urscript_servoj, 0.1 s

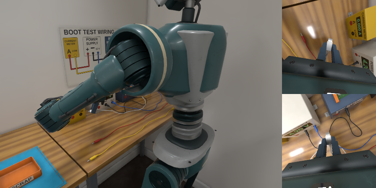R joints 32 23 -34 113 22 -111 -128, 477 -176 987, 35 -11 -93, -24 -97 2, 16. L joints 47 28 -67 116 34 -109 -52, 419 116 953, 31 17 -93, 83 -52 18, 16. Torso joints 493. Base. Camera -241 535 1359, 59 -71 -39, -75 -66 4
servoj([0.5663, 0.4051, -0.6017, 1.9652, 0.3850, -1.9427, -2.2322]) # right
rq_move(218) # right
servoj([0.8203, 0.4899, -1.1607, 2.0175, 0.5988, -1.9004, -0.9049]) # left
rq_move(218) # left
set_torso([0.493])
set_base([0.000, 0.000, 0.0000])

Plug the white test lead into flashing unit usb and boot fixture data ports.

servoj([0.4465, 0.2581, -0.4162, 1.9784, 0.1782, -1.9960, -2.4222]) # right
rq_move(254) # right
servoj([0.8216, 0.4897, -1.1595, 2.0196, 0.6004, -1.9032, -0.9045]) # left
rq_move(255) # left
set_torso([0.492])
set_base([0.000, 0.000, -0.0002])
